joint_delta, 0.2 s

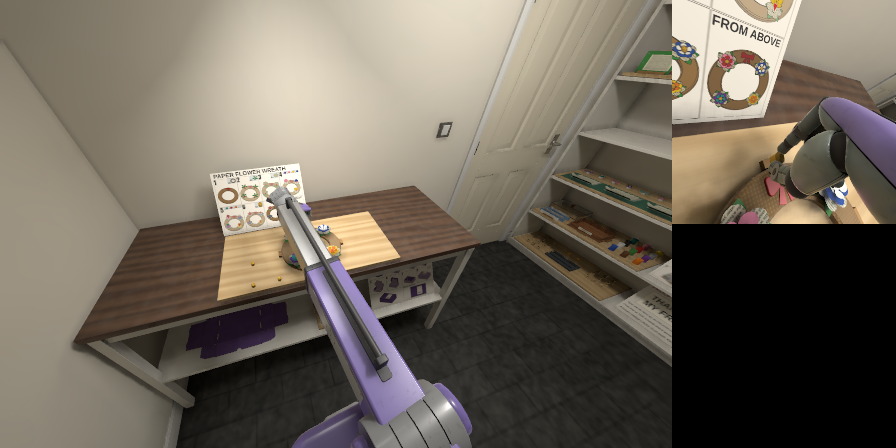R joints -4 93 273 -32 -73 61, 879 -31 78, 0 0 -100, 59 -80 0, 0, tips 15 38 122, 15 64 122, 6 35 81, -8 30 74, -18 32 66. Torso joints 593. Base. Camera 36 138 735, 72 -30 -62, -38 -92 0

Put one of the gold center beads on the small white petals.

R529510467549552386500t500503499i500497499m500500500r500500499l501500500 B500500500
